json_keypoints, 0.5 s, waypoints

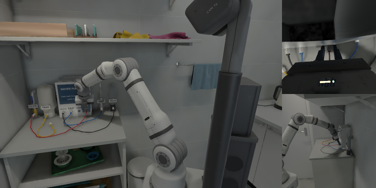R 643 -334 50, 19 -38 -91, -89 -46 0, 28. Base. Camera 45 600 488, 22 -93 -29, -97 -23 1
{"arm": {"points": [619.4, -289.2, 158.3, 663.7, -323.5, 49.5, 621.4, -345.3, 49.6]}, "base": [0.0, 0.0, 0.000]}

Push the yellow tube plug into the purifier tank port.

{"arm": {"points": [643.4, -236.6, 190.0, 689.8, -268.1, 81.3, 649.0, -292.5, 81.3]}, "base": [-0.1, 0.0, 0.000]}
